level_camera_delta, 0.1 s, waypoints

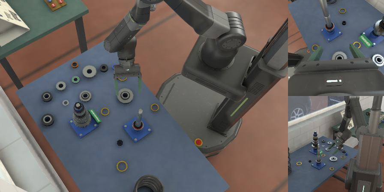R 27 1282 595, 9 70 -70, -99 0 -13, 90. Base. Camera 1397, 7 91 41, 100 -7 0

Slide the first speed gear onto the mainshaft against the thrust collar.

R486542526501499500499 B500500500
